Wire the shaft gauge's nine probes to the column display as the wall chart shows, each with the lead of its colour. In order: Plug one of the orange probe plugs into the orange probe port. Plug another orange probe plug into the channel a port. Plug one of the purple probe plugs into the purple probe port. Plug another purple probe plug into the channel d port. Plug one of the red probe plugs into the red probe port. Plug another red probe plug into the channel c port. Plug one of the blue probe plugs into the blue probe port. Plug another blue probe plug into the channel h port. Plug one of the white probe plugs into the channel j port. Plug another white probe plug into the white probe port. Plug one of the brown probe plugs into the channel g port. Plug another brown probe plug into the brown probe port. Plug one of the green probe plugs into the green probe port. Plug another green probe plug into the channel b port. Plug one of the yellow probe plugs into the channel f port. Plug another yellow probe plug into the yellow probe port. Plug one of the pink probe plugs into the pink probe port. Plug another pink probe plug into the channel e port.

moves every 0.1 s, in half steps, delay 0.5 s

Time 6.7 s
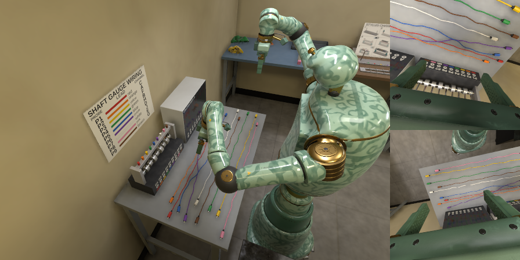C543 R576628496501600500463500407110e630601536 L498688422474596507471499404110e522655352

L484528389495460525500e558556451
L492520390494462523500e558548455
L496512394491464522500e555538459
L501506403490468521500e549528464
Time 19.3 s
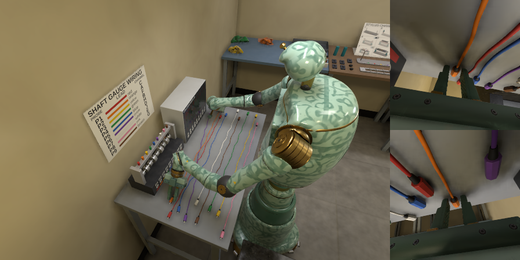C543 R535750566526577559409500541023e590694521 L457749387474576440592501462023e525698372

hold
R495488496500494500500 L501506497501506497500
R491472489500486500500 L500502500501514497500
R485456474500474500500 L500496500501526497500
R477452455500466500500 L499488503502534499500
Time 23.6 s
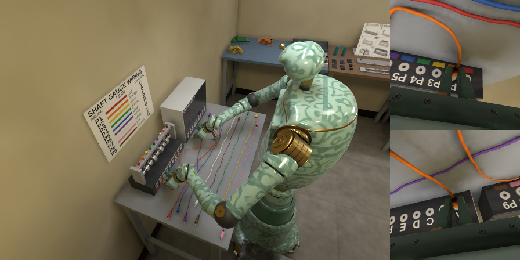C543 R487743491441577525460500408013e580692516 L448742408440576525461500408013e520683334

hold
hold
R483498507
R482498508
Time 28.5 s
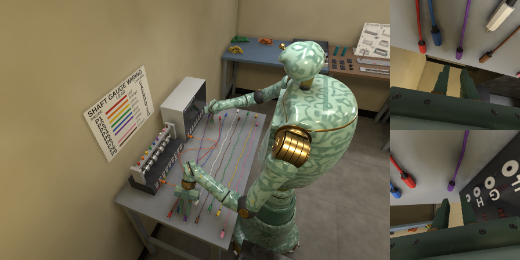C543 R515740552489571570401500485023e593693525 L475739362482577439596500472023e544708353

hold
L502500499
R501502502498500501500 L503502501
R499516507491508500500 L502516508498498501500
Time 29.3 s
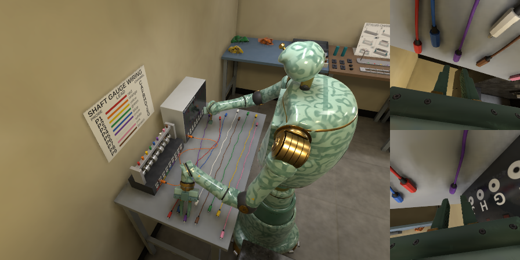C543 R515742552493571570401500490023e591694523 L475741362487577437598500480023e545710359

R501510497 L502512499e505502504
Le504502503
R500502500 L500502500
hold
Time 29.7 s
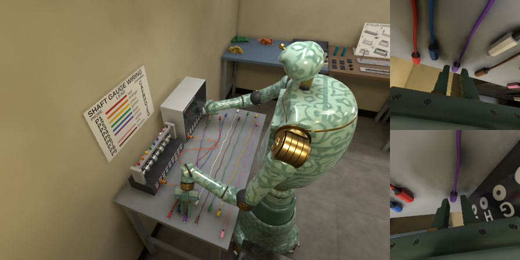C543 R515748555498577564400500497023e588693522 L475747364489576437598500482023e545710362

R501500502500500500477 L502500499500500500477
hold
hold
hold
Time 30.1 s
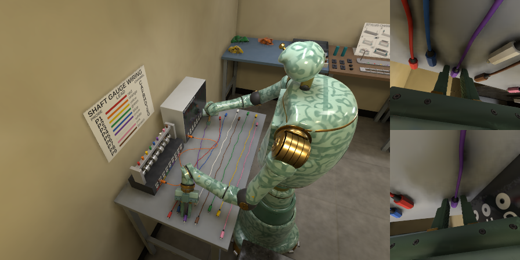C543 R515750554498577564400500497023e587693521 L475749364488577437598500482023e546710363

L500500500
hold
hold
R503494498500496500500 L497490504500506500500
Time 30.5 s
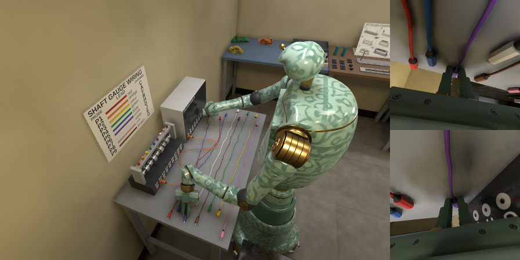C543 R515750554498577564400500497013e587693521 L475749364488577437598500482013e546711363

R507486496500492500500 L495478507500514500500
R510478490501486502500 L492464514500524500500e512504498
R511472487501480502500e535496526 L490458524500532500500
R510470481500476500500e536494528 L490458535500536500500
R507470476500476500500 L491462546500538500500
R502472471500476500500 L492468552500538500500
R501474470502476499500 L493472557500538500500
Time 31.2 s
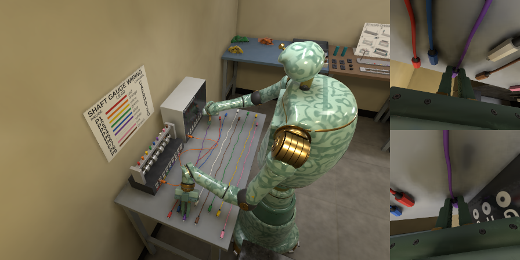C543 R516749554496577564400500494013e589693522 L475747365485577437597500477013e546711363

R499476466502476499500 L494476558500538500500
R497478465500476500500 L493480561502538499500
R494482464500476500500 L496484562502536499500e481492490
R493484463500476500500 L497488564500536500500
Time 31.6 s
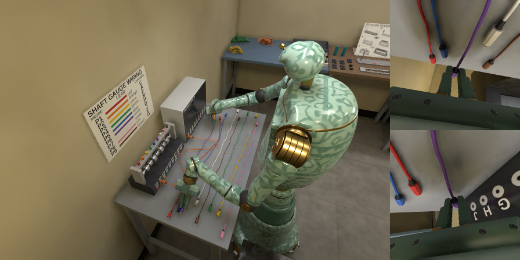C543 R518743550485577562402499478013e597693528 L473739372470577443589500454013e547711361

R490486462500476500500 L497492564500538500500
R489488463500476500500 L495492565502538499500
R488490461500476500500e500492509 L497494564502538499500
R488490461500476500500e498490508 L497496564502538499500
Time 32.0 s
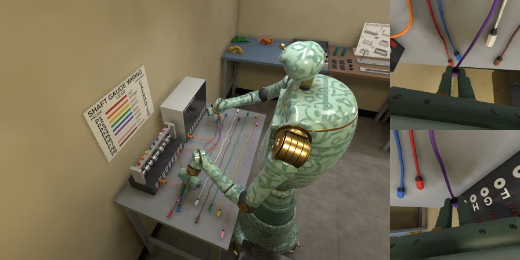C543 R517738543475577559408500461013e601692530 L472734384456576453573500431013e546710360

R485492460500476500500 L497498564502538499500
R483492461500476500500 L498498565502538499500
R483496461500476500500 L498502565502538499500e468480492
R481496462498476501500 L497502564501538502500e465478494
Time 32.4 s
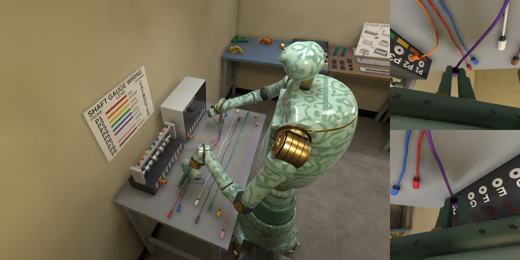C543 R516736535465577554416500446013e602692531 L471731398445576466552499414013e541708358

R480498463498476501500 L494504563501538502500
R478500464501476502500 L495506565502538499500
R476502465501476502500 L495508565502538499500
R474506469500476500500 L494510563502538499500
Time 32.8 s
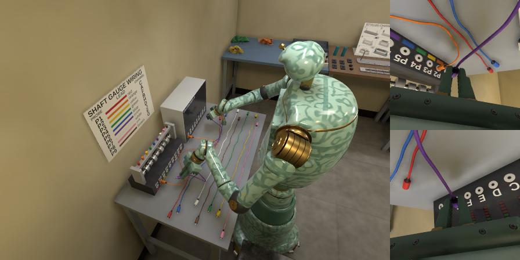C543 R513734527457577547427501432013e602690532 L470731411438577482527499404013e536705357

R473508476500476500500 L492512555502538499500
R475510484500476500500 L491512549502538499500
R482510492498478501500 L490510535502534499500
R489508497498484501500 L493508524502526499500
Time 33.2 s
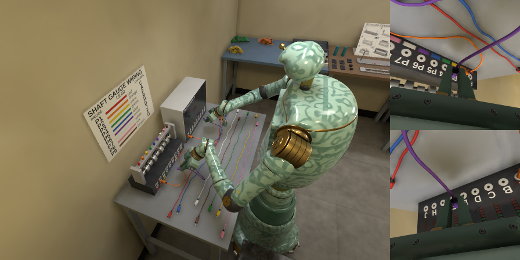C543 R508734520449577539439500420013e600690532 L469732425435576500500499400013e529701357

R496502500 L497504511
L499500503501504502500
R500498500500498500500 Le494494497
hold
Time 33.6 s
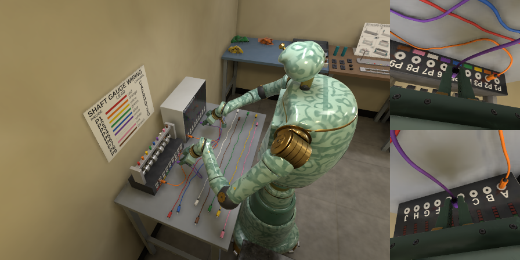C543 R503736514443577530454501411013e598689532 L467735437438577517473499404013e524697358

hold
R498512501 L498510501
R494522501 L495518503499500498500
R492528502e492502493 L493524504
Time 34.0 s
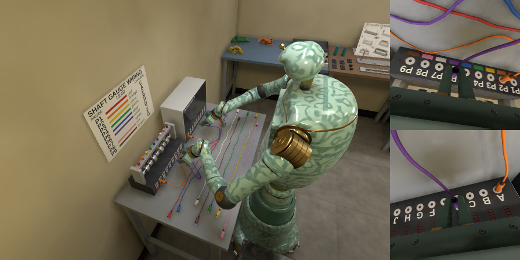C543 R501737514441577525460500408013e598688533 L466736440440576525462500408013e523696357

R493526504 L493522504
R493518504 L493516504
R492510502 L493510504
R484502504 L485502506
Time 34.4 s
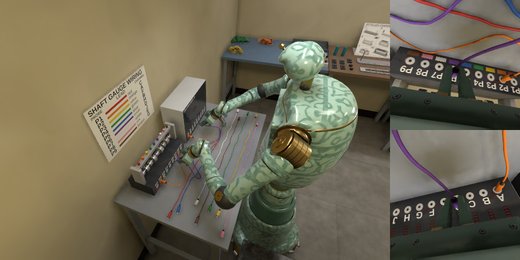C543 R501738514441577525461500408013e598688533 L466736440440576524462500408013e522695357

R480500509 L480500509
R473500513 L472498511
R470500512 L471500514
R477498508 L475500512
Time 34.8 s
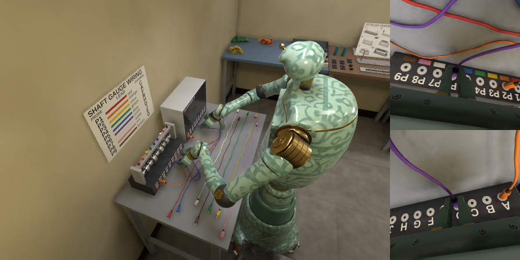C543 R499743515441577525461500408013e596688532 L464741441441577524462500408013e522695359

L482500508
hold
hold
R485498506
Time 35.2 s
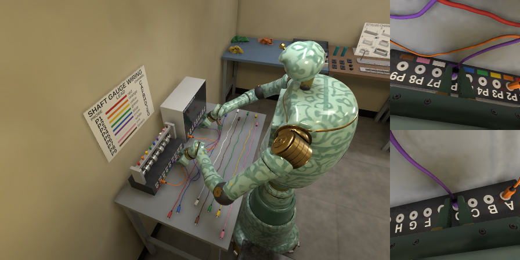C543 R495744517441577525461500408013e593688531 L461741442441577524462499408013e521694362

R482498505
R481498506
hold
hold
